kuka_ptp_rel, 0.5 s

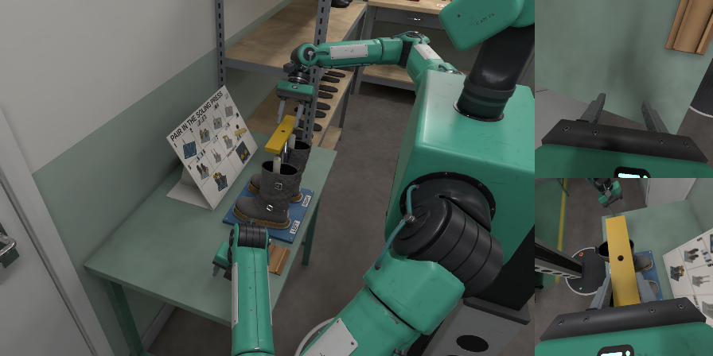R joints 76 77 -77 116 -62 69 -59, 479 -295 324, -2 61 -79, 100 2 0, 44. L joints 30 37 -60 119 -149 87 156, 477 135 76, 30 -8 -95, -95 -5 -30, 67. Torso joints 703. Base. Camera 198 667 906, 26 -73 -63, -93 -36 4

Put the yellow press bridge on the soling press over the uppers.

R: PTP_REL {A1 -1.30, A2 1.20, A3 -0.33, A4 2.46, A5 -0.58, A6 -2.52, A7 0.67}
R: GRIP(33.7)
